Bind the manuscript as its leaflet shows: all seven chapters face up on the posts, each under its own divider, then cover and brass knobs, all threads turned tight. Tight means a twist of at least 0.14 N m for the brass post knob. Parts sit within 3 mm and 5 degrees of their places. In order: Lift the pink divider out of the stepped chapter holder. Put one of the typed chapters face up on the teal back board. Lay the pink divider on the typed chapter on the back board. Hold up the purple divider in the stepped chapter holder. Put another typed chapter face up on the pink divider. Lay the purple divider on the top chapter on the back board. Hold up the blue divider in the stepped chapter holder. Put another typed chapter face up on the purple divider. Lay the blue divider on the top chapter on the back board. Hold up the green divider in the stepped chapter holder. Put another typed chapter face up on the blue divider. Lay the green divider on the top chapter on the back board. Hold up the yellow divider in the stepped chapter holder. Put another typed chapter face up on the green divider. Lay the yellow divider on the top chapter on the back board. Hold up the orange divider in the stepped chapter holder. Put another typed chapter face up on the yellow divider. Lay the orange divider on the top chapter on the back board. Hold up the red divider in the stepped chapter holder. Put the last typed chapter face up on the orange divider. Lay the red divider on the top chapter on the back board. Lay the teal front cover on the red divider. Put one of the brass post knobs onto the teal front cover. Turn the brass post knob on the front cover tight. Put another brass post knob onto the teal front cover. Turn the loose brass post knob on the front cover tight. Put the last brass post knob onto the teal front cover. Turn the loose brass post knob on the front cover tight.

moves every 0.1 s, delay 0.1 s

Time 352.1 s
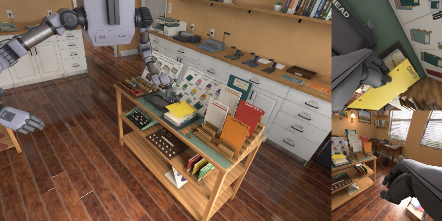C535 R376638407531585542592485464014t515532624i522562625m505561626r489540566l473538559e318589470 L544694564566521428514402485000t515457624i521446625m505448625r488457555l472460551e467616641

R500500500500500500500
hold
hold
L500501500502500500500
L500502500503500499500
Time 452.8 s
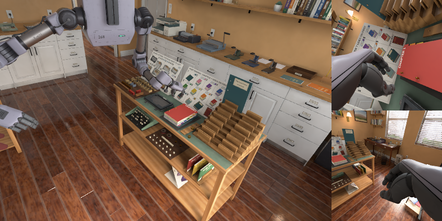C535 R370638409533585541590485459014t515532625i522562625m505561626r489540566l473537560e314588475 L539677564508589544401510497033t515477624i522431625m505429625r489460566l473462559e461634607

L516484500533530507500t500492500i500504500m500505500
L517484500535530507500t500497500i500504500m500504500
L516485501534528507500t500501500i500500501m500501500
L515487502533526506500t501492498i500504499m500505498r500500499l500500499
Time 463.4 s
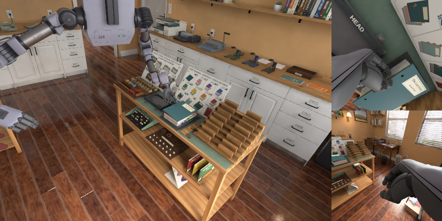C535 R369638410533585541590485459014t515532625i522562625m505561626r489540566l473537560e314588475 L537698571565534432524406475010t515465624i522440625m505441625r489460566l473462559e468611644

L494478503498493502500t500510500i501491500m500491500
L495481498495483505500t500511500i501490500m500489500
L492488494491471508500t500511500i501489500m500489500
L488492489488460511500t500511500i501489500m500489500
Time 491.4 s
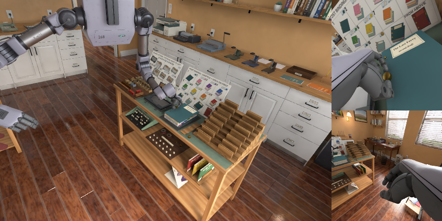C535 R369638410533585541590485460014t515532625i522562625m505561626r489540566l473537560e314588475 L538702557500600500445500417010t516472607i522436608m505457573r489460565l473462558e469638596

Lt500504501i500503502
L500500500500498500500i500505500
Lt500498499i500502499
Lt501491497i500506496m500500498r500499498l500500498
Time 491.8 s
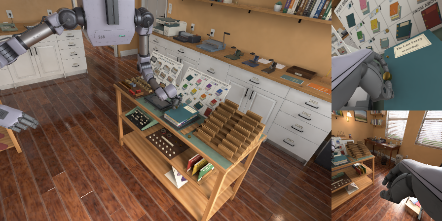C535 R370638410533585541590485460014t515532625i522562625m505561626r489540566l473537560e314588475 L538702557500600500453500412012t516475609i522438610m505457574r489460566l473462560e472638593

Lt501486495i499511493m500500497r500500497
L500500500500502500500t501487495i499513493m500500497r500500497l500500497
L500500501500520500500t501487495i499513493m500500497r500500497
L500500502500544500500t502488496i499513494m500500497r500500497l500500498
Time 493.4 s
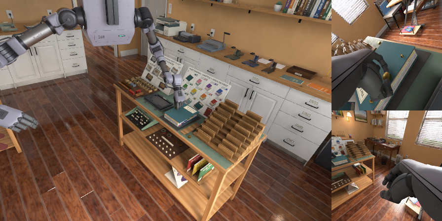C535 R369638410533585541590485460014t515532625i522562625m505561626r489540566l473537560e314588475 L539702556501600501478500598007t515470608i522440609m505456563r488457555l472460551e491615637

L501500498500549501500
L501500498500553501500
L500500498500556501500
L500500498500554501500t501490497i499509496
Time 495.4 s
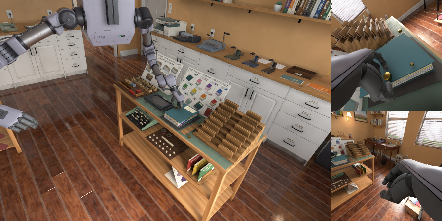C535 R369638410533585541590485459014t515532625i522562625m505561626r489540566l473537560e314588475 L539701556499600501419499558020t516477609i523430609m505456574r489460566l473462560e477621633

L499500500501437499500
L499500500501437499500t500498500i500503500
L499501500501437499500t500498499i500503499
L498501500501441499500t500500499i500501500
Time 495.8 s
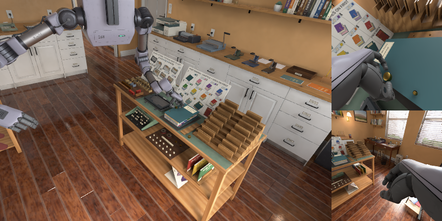C535 R369638409533585541590485459014t515532625i522562625m505561626r489540566l473537560e314588475 L538701557499600500403499475018t516476609i523431609m505456574r489460566l473462560e465632615

L499501499502448500500i500501500
L499501499502458500500t500495499i499505499m500500498r500500499l500500499
L499500499502470500500t500499500i500500501m500500501r500500501l500501500
L499500500501480501500t500498500i500502500m500501500r500499500l500500499
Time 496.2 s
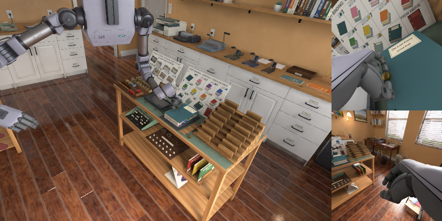C535 R370638409533585541590485460014t515532625i522562625m505561626r489540566l473537560e314588475 L538702556500600500441500419013t516474607i523435609m505456573r489460565l473462559e469637597

L500500500501490501500t500502501i500500501m500500501r500500501l500500501
Lt500498501i500504500
Lt500496500i500505500
Li500505500
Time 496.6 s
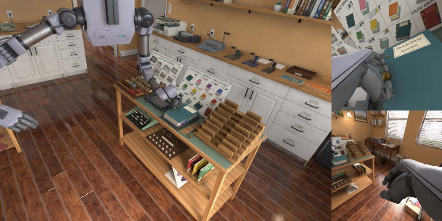C535 R369638409533585541590485460014t515532625i522562625m505561626r489540566l473537560e314588475 L538702556499600500453500412012t516474608i522436610m505457574r489460566l473462560e472638593

Lt500496500i500499500
Lt500501500i500502499
Lt500495498i499507496m500500498r500500498l500500498
L500500500500501500500t501491496i499513494m500500497r500500497
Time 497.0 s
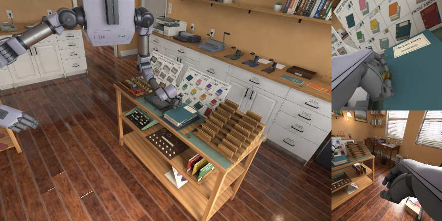C535 R369638409533585541590485459014t515532625i522562625m505561626r489540566l473537560e314588475 L538702556499600501452500412009t516471608i522437610m505456574r489460566l473462560e472638593

L500500500500519500500t501488495i499513493m500500497r500500497l500500497
L500500501500543500500t502487494i499514492m500500497r500500497
L500500501499558500500m500500497r500500497l500500498
L500500501500563500500m500500497r500500497l500500498
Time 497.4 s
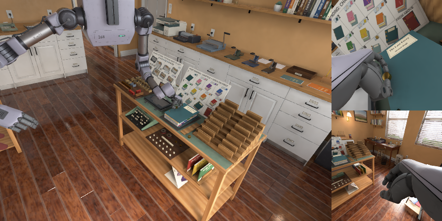C535 R369638409533585541590485460014t515532625i522562625m505561626r489540566l473537560e314588475 L538702556499600501423500436007t515470608i522439609m505456570r489460562l473462557e468637598

L501500501500563500500t502488495m500500497r500500497l500500498
L501500500499561500500m500500497r500499497l500500498
L501500500499561500500
L501500500499561500500m500500497r500499498l500499498
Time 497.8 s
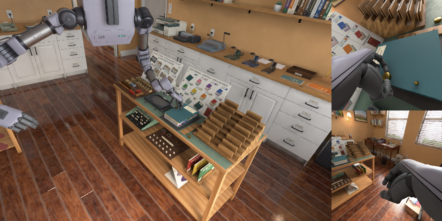C535 R369638410533585541590485460014t515532625i522562625m505561626r489540566l473537560e314588475 L539702556500600501402499521007t515470608i522439609m505456566r488459558l473462554e466629620

L500500500499558500500
L501500500499552500500
L501500500499548500500m500499498r500499499l500499498
L501500500500546501500
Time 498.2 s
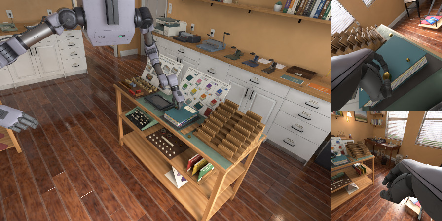C535 R369638410533585541590485460014t515532625i522562625m505561626r489540566l473537560e314588475 L539702556501600501447500585008t515470608i522439609m505456564r488459557l473461553e481620635

L501501500500546501500
L501501500500547501500
L501500500500548501500
L500500500500550501500
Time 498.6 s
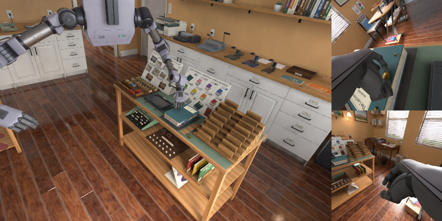C535 R369638409533585541590485460014t515532625i522562625m505561626r489540566l473537560e314588475 L539702556501600500511499599008t515470607i522439609m505455562r488458556l472461551e502611636

L500500500500554501500
L500500499500555501500t501490496i499510495l500499500
L500500499500536501500t501497499i500504499
L501500499500516501500t500501500i500499500l500501500
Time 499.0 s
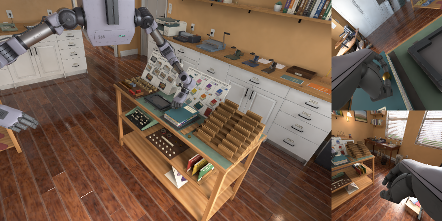C535 R369638409533585541590485460014t515532625i522562625m505561626r489540566l473537560e314588475 L539702555501600499575500566008t515470608i522439609m505455562r488458556l472460551e512615625

L501500500l500501500
L501499500500496500500t500499500i500500499
L501498500501474500500t500499500i500501500
L501498501501453500500t500502500i500499500
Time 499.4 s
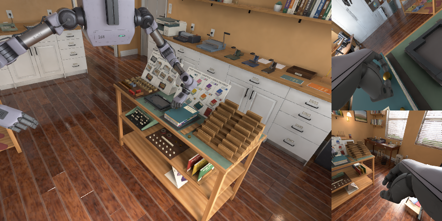C535 R369638409533585541590485459014t515532625i522562625m505561626r489540566l473537560e314588475 L539702555501600499575500566010t516471608i522437609m505455562r488458556l472461551e513616622

L500499502500446500500t500506500i501494500m500500501r500500501l500500501
L500500502499449500500t500508501i501491500m500501506r500501505l500501504
L500500501499450499500t500504501r500502506l500501506
L499500501499451499500t500501500i500497500m500500506r500502506l500501505
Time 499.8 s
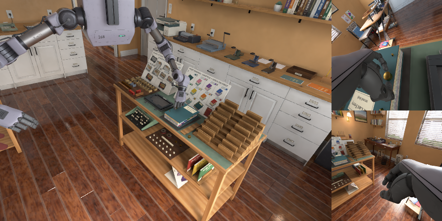C535 R370638409533585541590485459014t515532625i522562625m505561626r489540566l473537560e314588475 L540702556500600501511499599020t516478608i523430610m505456566r488459559l473462554e507610635

L498500500499454499500i500501500m500500506r500501505l500501504
L499500500499454499500m500500505
L499500500500453499500i500501500l500500502
L498501501500450499500r500500501
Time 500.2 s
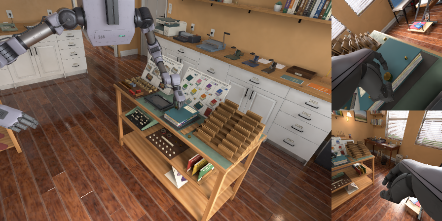C535 R369638409533585541590485459014t515532625i522562625m505561626r489540566l473537560e314588475 L539701556499600500447499585020t516478608i523430610m505456573r489460565l473463559e488616637

L499501500500445498500m500500501
L499500500501440498500
L499500500501438499500
L499500500501437499500t500498500i500502500
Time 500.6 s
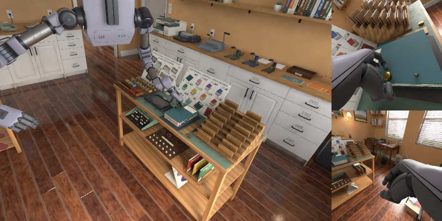C535 R369638410533585541590485459014t515532625i522562625m505561626r489540566l473537560e314588475 L539702557499600500405499532020t516478608i523430610m505456574r489460566l473462559e469626626

L499500500501438499500i500502499
L498501499501441499500t500500501i500501500
L499501499502447500500t500499500
L499501499502456500500t500495498i499505498m500500499r500500499l500500499
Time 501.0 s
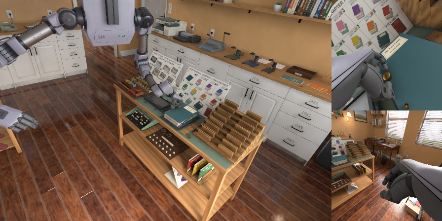C535 R369638409533585541590485459014t515532625i522562625m505561626r489540566l473537560e314588475 L538702557500600499421499439018t516476609i523432609m505456574r489460566l473462559e465635605

L499500499502469501500t500499500i500501500m500501500r500500501l500500501
L499500500501480501500t500498500i500502500m500500499r500500499l500500499
L500500501501489500500t500502501i500499501m500500501r500500501l500500501
Lt500498500i500503500
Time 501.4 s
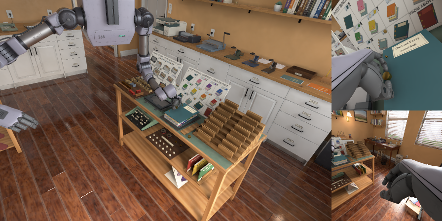C535 R369638409533585541590485460014t515532625i522562625m505561626r489540566l473537560e314588475 L538702556500600500451500413013t516474608i523434609m505457574r489460566l473462559e471638594

Lt500496500i500504500
L499500500i500504500
Lt500497500i500504500
Lt500500499i500501499r500500499l500500499
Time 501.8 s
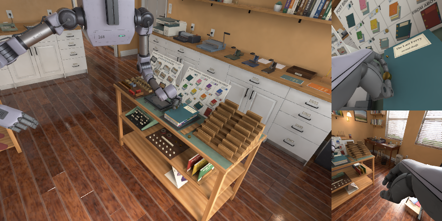C535 R369638409533585541590485459014t515532625i522562625m505561626r489540566l473537560e314588475 L538702556500600501453500412009t516471608i522437609m505457575r489460567l473462560e472638593

L500500500500507501500t501494497i500507496m500500498r500500497l500500498
L501500500500529501500t502486493i499514492m500500497l500500497
L501500501500550500500t503480491i499519489m500500497r500500497
L501500501499559499500t503481491m500500497r500500497l500500498
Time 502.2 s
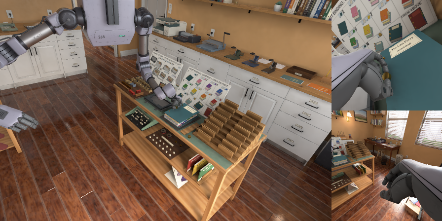C535 R370638409533585541590485460014t515532625i522562625m505561626r489540566l473537560e314588475 L538702556499600501431500428007t515470607i522439608m505456572r489460564l473462558e469638596

L501500501499561500500t503479491i498519489m500500497r500500497l500500498
L501500501500563500500t504479490m500500497r500500497l500500498
L501500501500563500500m500500497r500500497l500500498
L501500501499562500500m500500497l500500498
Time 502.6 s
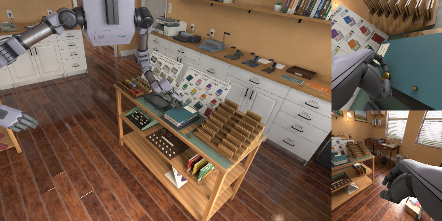C535 R369638409533585541590485460014t515532625i522562625m505561626r489540566l473537560e314588475 L539702556500600502400500508006t513469608i522440609m505456569r489460560l473462555e465631617

L501500501499560501500m500500497r500499497l500499498
L502500501499554501500
L502500501499549500500m500500497l500499498
L502500500500546500500t506479489m500499498r500499499
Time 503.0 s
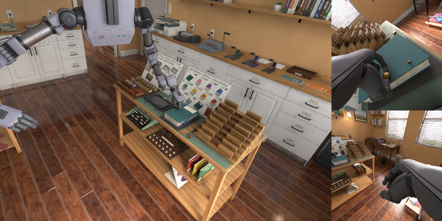C535 R369638409533585541590485460014t515532625i522562625m505561626r489540566l473537560e314588475 L539702556501600500439500579006t514469608i522440609m505456565r488459557l473461553e479621634

L502501500501546500500
L502501500501546501500m500499499r500498499l500499499
L502501499501548501500
L502501499500550501500
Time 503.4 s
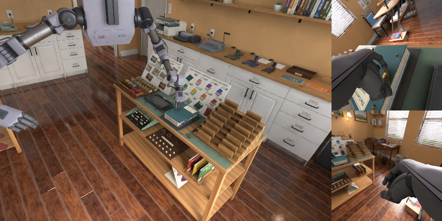C535 R369638410532585541590485460014t515532625i522562625m505561626r489540566l473537560e314588475 L539702556502600500501500600007t514469608i522439609m505455563r488457556l472461551e498612637

L501501499500553501500
L501500498500558501500
L501500498500547501500t502489496i499511495
L501500498500526501500t500501500i500501500
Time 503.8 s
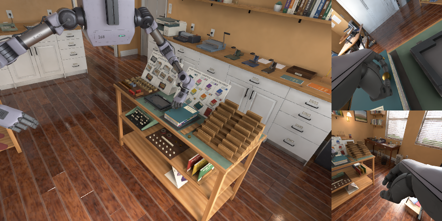C535 R369638410533585541590485460014t515532625i522562625m505561626r489540566l473537560e314588475 L539702556501600499571500571007t515469608i522439609m505455563r488457555l472460551e512614627

Li500499500
L501500499
L501499500501486500500i500501500
L501499500501462500500i500501500
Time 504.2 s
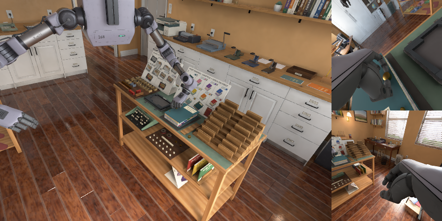C535 R369638410533585541590485459014t515532625i522562625m505561626r489540566l473537560e314588475 L539702555501600499578500562010t515471608i522438609m505455563r488457555l472460551e513617621

L500499502500447500500t499503500i500497499
L500499502499447500500t500507500i501492499m500501504r500502503l500501503
L500500501499450500500t501507500i501491499m500502507r500501505l501502505
L499500500499451500500t501503500i500495500m500502507r500501505l501502505
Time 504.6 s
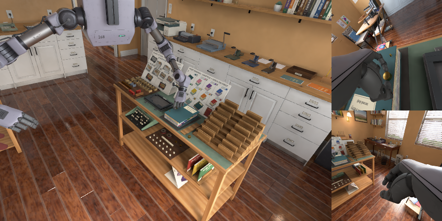C535 R369638410533585541590485459014t515532625i522562625m505561626r489540566l473537560e314588475 L539702556501600501529499596014t514474608i523434609m505455564r488457556l472461552e509610634

L498499500499454499500i500499501m500500506r500501506l500501505
L499499500499454499500m500499504r500501505
L499500499500452499500m500499503r500501504
L499501500500452499500m500500502l500500501
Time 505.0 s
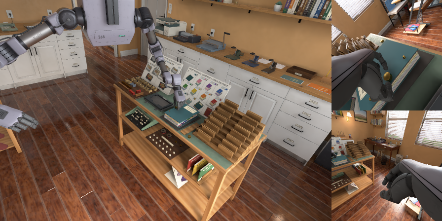C535 R369638410533585541590485459014t515532625i522562625m505561626r489540566l473537560e314588475 L539701556499600500454499589019t515477608i523430610m505456573r489459564l473462558e490615637

L499501500500449498500
L499501500501442498500
L499500500501438499500
L499500499500437499500i500501500
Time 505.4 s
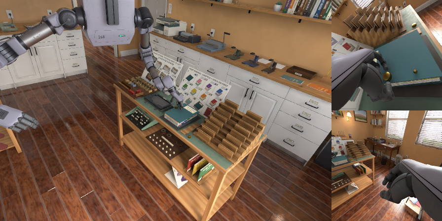C535 R370638410533585541590485459014t515532625i522562625m505561626r489540566l473537560e314588475 L539702557499600501409499542019t515477608i523430610m505457574r489460565l473463559e471625628

L500500500501437499500t501500500
L499501500501437499500t501494499i500506498m500500499r500500499l500500499
L499501499502444500500t500499500i500502500m500500501r500500501l500500501
L499501499502453500500t500497500i500503499m500499500r500500501l500500501
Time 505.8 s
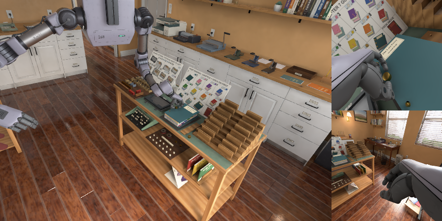C535 R369638409533585541590485459014t515532625i522562625m505561626r489540566l473537560e314588475 L538702556500600499415499447015t516475608i523433609m505457574r489460565l473463559e465635607

L500500500502463500500t500503501i500499501m500500501
L499500500501473501500t500501500i500501500
L499500500501485501500t501494498i500506498m500500498r500500498l500500498
L500500500501493500500t500499500i500501500m500500499r500501500l500500499
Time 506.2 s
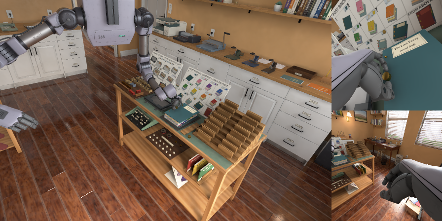C535 R369638409533585541590485460014t515532625i522562625m505561626r489540566l473537560e314588475 L538702556500600500450499413015t516475608i523434609m505457575r489460566l473463560e471638594

Lt500497501i500503501
Lt499498501i500498501m500500501r500500501l500500501
hold
Lt500496500
Lt501495498i500507498m500500499r500500499l500500499
Lt502487494i499515493m500500497r500500497l500500498
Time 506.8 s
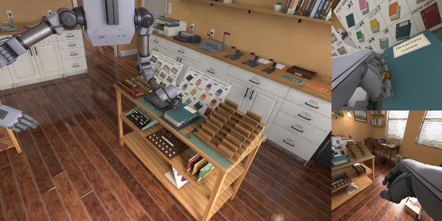C535 R369638409533585541590485459014t515532625i522562625m505561626r489540566l473537560e314588475 L538702556500600500453500412010t515471608i523435609m505456574r489460566l473463559e472638592

Lt503480489i498520488l500500497
Lt503483492i499516491m500500497r500500497
Lt502488494i499511494m500500497r500500497l500500498
L499500500t501493497i499508497m500500497r500500497l500500498
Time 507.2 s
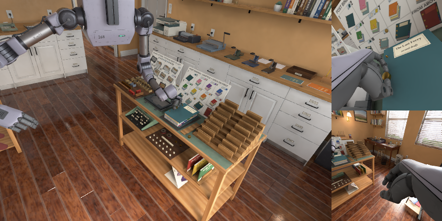C535 R369638409533585541590485459014t515532625i522562625m505561626r489540566l473537560e314588475 L538702556500600501453500412007t515469608i522438609m505456571r489460563l473463557e472638592

Lm500500497r500500497l500500498
Lm500500497r500499497l500500498
Li499508496m500500497l500499498
Lm500500497r500499498l500499498
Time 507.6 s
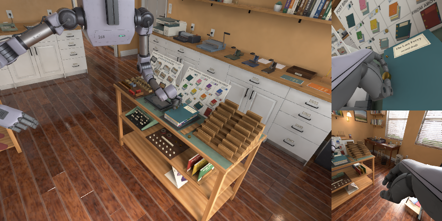C535 R370638409533585541590485460014t515532625i522562625m505561626r489540566l473537560e314588475 L538702556500600501453501412007t515469608i522438609m505456567r489460559l473462554e472638592

L500500500500518501500
L500501501500542501500t501491496i499509495m500499498r500499498l500499498
L500500502499557500500t502488495i499511494
L501500502499561500500t502486493i499513493r500499499l500499499
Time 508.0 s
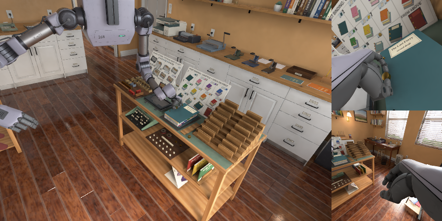C535 R370638409533585541590485460014t515532625i522562625m505561626r489540566l473537560e314588475 L539702556499600501431500428007t515469608i522439608m505456564r488458557l473461552e468637598

L501500501500562500500t502484492i499514492l500499500
L501500501499562499500t503482491i499516490r500499500l500499500
L501500501499563500500t503480490i499517489
L502500501499563500500
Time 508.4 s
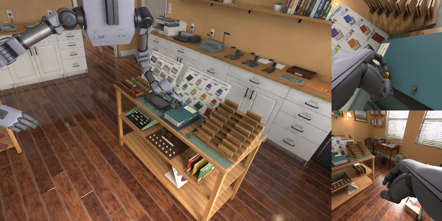C535 R369638409533585541590485460014t515532625i522562625m505561626r489540566l473537560e314588475 L539702556500600501400500507007t515469608i522439608m505455563r488457556l472460551e466630619

L502500500499557500500
L502500500499552500500i499517490
L502500500499549500500
L502500500500547500500
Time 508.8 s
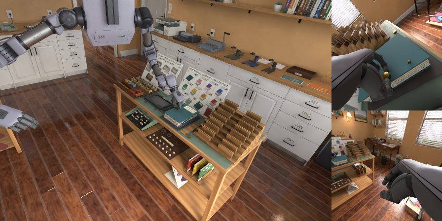C535 R369638410533585541590485460014t515532625i522562625m505561626r489540566l473537560e314588475 L539702556501600501438500579007t515469608i522439608m505455563r488457556l472460551e480620634

L502500500500546500500
L502500500500548501500
L502500499500549501500
L502500499500552501500
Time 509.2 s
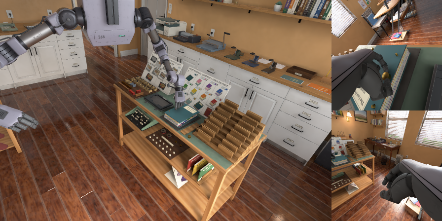C535 R369638410533585541590485460014t515532625i522562625m505561626r489540566l473537560e314588475 L539702556502600500492500600007t515469608i522439608m505455563r488457556l472460551e501612637

L502500498500556501500
L501500498500555501500t502485493i499514492
L501499498500538501500t501495498i500505498
L501500498500516500500t500501500i500499500
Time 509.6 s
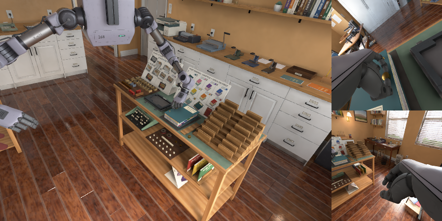C535 R369638410533585541590485460014t515532625i522562625m505561626r489540566l473537560e314588475 L539702556501600500570500571007t516469608i522439608m505455563r488457556l472460551e512615625

L501499499500503500500
L501499499500495500500t499499500i500501500
L501499499500475500500t499499500i500501500
L500499500500454500500t499501500i500499500
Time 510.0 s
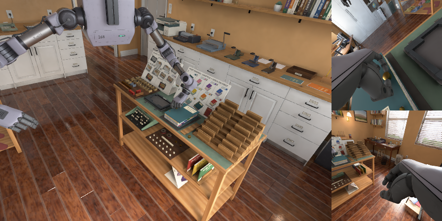C535 R369638409533585541590485459014t515532625i522562625m505561626r489540566l473537560e314588475 L539702555501600499578500563010t516471608i522437609m505455563r488457556l472460551e513616622

L500499502500445500500t500505499i501494499m500500501r500501501l500500501
L500500501500446500500t500508500i501492500m500501505r500502505l500501504
L499500500499450500500t500506500m500502507r500501505l500501504
L499499500499453499500t500502501m500501507r500501505l500501505
